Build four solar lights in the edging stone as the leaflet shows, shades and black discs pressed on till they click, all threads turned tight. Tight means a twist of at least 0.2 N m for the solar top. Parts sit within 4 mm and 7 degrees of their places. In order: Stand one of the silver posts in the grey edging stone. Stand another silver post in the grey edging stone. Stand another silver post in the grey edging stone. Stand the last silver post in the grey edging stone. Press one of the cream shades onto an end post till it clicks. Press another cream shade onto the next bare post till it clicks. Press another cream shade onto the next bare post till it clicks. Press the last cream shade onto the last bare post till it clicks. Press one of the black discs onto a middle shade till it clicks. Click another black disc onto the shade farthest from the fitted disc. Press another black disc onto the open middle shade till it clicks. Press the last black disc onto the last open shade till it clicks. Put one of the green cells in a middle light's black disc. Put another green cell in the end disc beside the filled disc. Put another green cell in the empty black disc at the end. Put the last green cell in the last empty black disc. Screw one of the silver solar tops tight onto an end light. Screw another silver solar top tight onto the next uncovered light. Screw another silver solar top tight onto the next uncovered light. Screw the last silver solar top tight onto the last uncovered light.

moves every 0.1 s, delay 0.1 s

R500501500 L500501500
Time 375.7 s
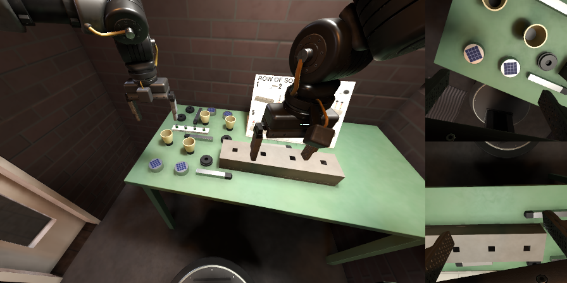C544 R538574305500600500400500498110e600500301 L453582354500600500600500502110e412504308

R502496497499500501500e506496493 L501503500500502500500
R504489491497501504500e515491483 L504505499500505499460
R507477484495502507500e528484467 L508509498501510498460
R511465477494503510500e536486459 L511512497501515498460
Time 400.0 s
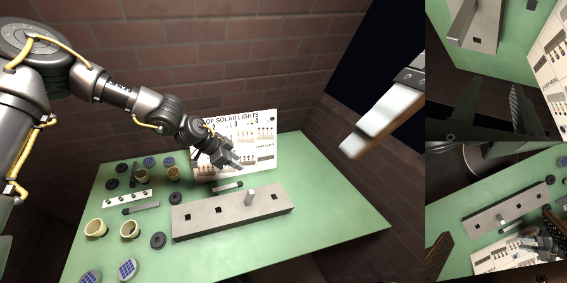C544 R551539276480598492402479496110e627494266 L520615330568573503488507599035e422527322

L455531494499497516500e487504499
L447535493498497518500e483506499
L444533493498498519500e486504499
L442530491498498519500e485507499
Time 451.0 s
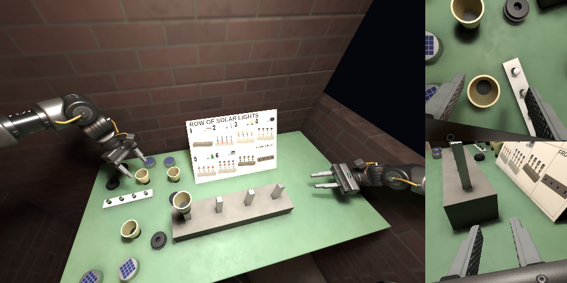C544 R603645331406532507503485599035e650574271 L417639345534593488469499405074e368557300

L490509507
L497504503501499501500
hold
hold
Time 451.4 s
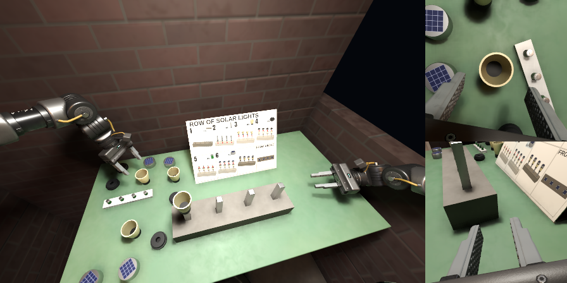C544 R603645331406532507503485599035e650574271 L414641347533594490471499404074e368557301

L503511498
L506520497
L509528496
L510528497
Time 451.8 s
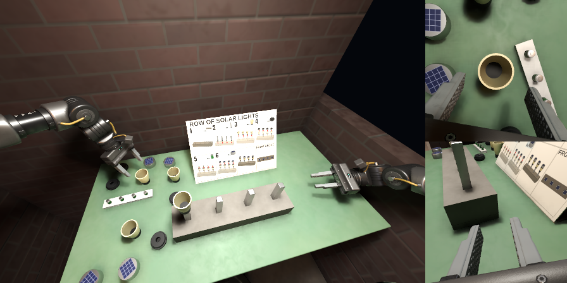C544 R603645331406532507503485599035e650574271 L416647346532594490471499404074e369560301

L509527497
L508523497
L506518498
L504513499
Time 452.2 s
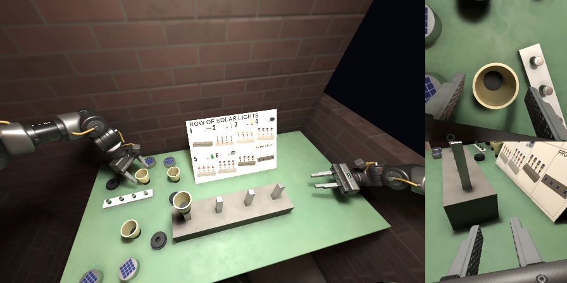C544 R603645331406532507503485599035e650574271 L420656345532594490471499404074e370566303

L502508499
hold
hold
L500501500500500500460
L500501500500500500460
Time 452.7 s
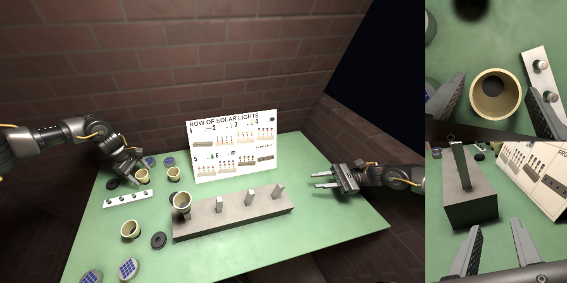C544 R603645331406532507503485599035e650574271 L420658345532594490471500404073e371567303

L501501500500500500460
L500501500500500500460
L500501500500501500490
L500501500500500500490
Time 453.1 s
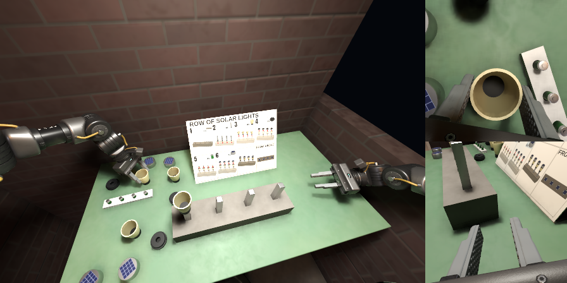C544 R603645331406532507503485599035e650574271 L420658345532594490471499404054e371567303

L500501500500500500490
hold
hold
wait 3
L501491499499499499500
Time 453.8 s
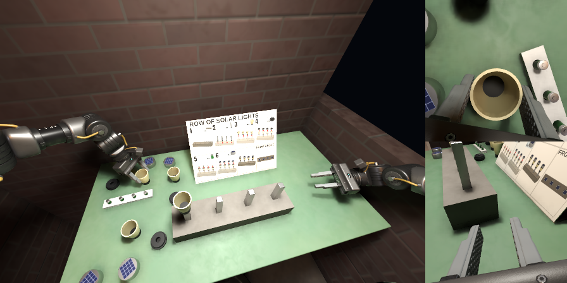C544 R603645331406532507503485599035e650574271 L420658345532594490471499404054e371567303

L503478498497498498500
L510461496492495496500
L518451493488493494500e503477505
L524446492486492493500e505473507
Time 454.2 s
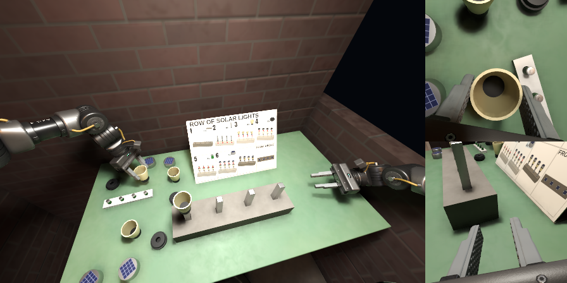C544 R603645331406532507503485599035e650574271 L425641343539590482478490403054e371561303

L526444491485492492500e506468506
L526444490484493493500e509466507
L526443490484493493500e509464505
L526443489485494494500e511466504
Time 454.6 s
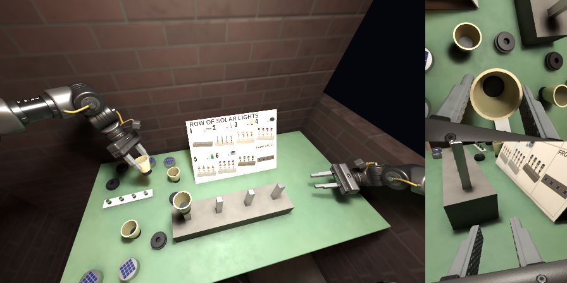C544 R603645331406532507503485599035e650574271 L435619339550581469486472405054e373548305

L526443489485495494500e509467502
L526444490485495494500e510471502
L525444490485495494500e511475502
L524443490486496495500e512473501
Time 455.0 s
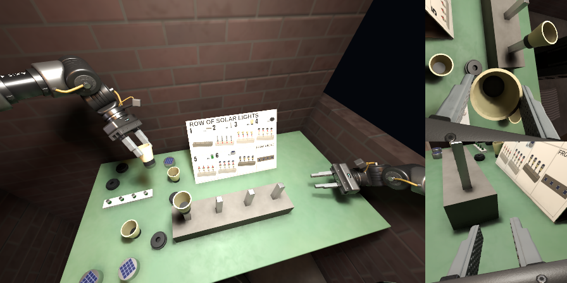C544 R603645331406532507503485599035e650574271 L445596335558570458490455411054e377537306

L523443490486497495500e512475501
L523443489486498496500e513473500
L522443489486499496500e514474500
L521443489487499497500e516474500
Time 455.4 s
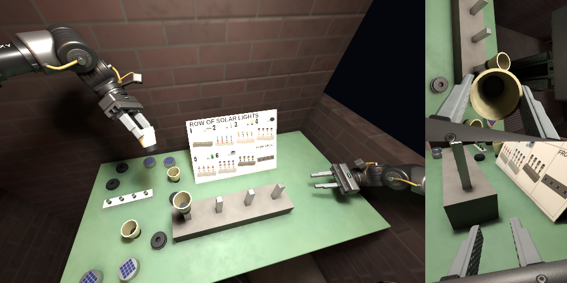C544 R603645331406532507503485599035e650574271 L454573331562558447490439421054e382526306

L521443490487499497500e516475499
L520443489487500498500e517474498
L518442489487501498500
L517442488487502499500
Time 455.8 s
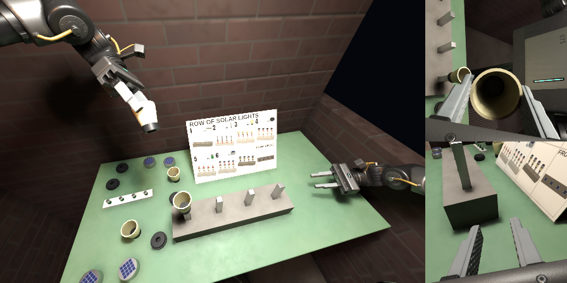C544 R603645331406532507503485599035e650574271 L461552327563548439489428431054e389516305

L515445489488502499500
L511455491490502500500
L507467494493501500500
L503484497496501500500
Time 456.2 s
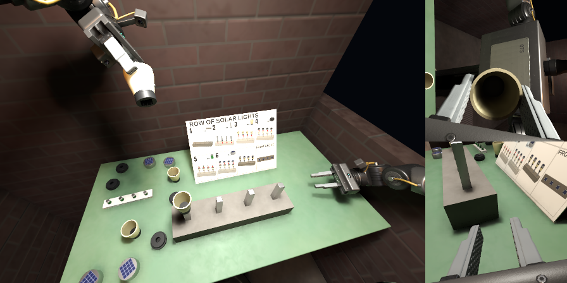C544 R602645331406532507503485599035e650574271 L465533324561540432487420442054e396506303

L500494499
L499501500
hold
hold
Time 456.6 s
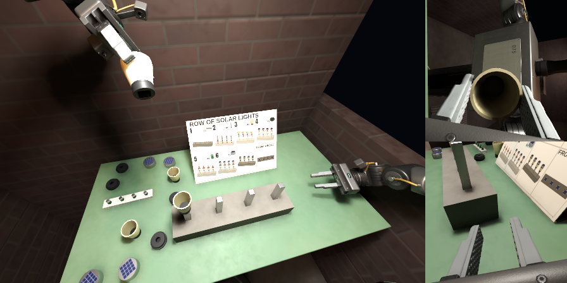C544 R603645331406532507503485599035e650574271 L466532324561538431487419443054e397505303

hold
L504511498503501501500
L509523497506503503500
L516537494510506504500
L522547491514507505500e499522514
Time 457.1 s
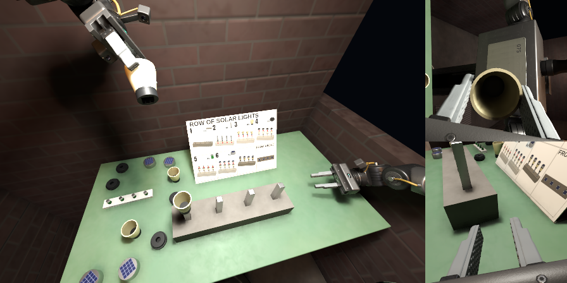C544 R603645331406532507503485599035e651574271 L469539322557545431487423438054e399507305

L526553489517507506500e496529516
L526554488519507505500
L526553488519507504500
L527552487519506504500
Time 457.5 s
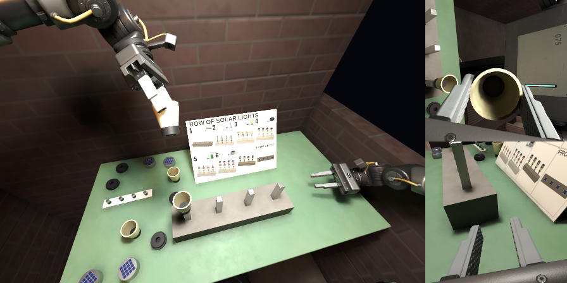C544 R603645331406532507503485599035e651574271 L480560318546565439484439423054e399518311

L528552486519506504500
L528551486520505503500
L528551486520504503500e516510510
L528551486520503503500e520508511
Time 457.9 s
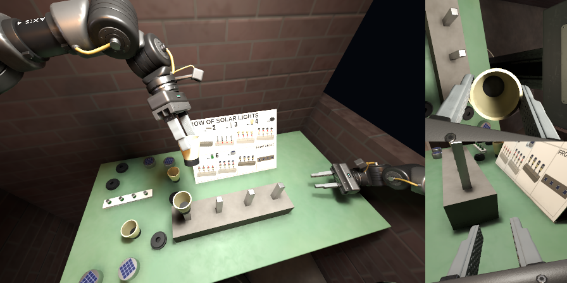C544 R602645331406532507503485599035e650574271 L489578313539579453481457412054e403525316

L528551486520502503500e525508512
L528550487519501502500e529510512
L526551487519500502500
L523549489518498502500
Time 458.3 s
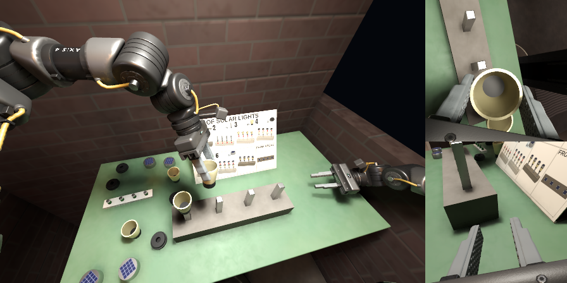C544 R602645331406532507503485599035e650574271 L500598308535590475479481404054e415529321

L517542491515497502500
L510531495511497501500
L503517499506498501500
L500508500
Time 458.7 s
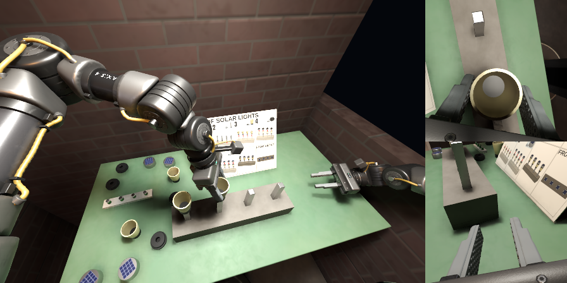C544 R602645331406532507503485599035e650574271 L506612305534594493483499402054e425533324

hold
hold
hold
L499502500
L499504500
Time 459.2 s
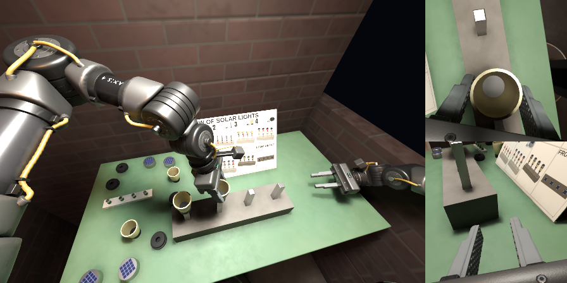C544 R602645331406532507503485599035e650574271 L506613305533594494483500401054e426533324

L499507500
L499508500
L499508500
L500507500
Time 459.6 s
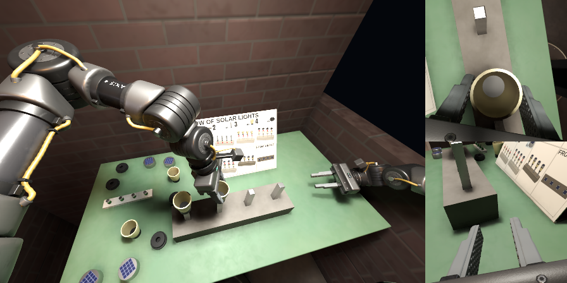C544 R603645331406532507503485599035e650574271 L506616305533594494483499401054e426535325

L500507500
L500507500
L499507500
L500507499
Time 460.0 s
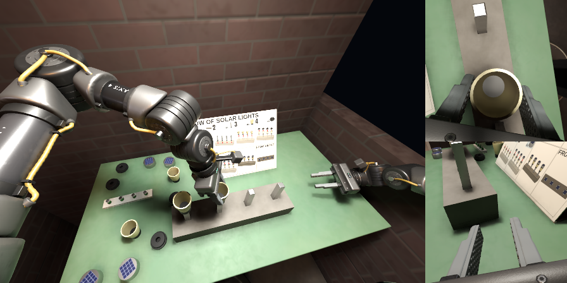C544 R603645331406532507503485599035e650574271 L506618305533594494483500401054e426537325

L500507499
L500507500
L499507500
L499510500
